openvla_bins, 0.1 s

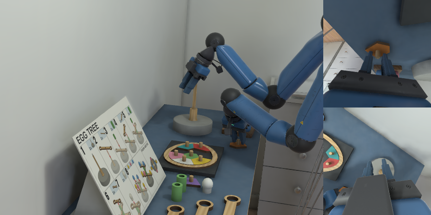R 96 -79 1982, -51 80 32, -39 -55 74, 28. L 309 126 1941, 24 72 65, -82 -21 54, 28. Base. Camera 686, 5 -96 -28

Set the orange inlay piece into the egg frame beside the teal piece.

128 128 128 128 128 128 76 128 128 128 128 128 128 0 128 128 128
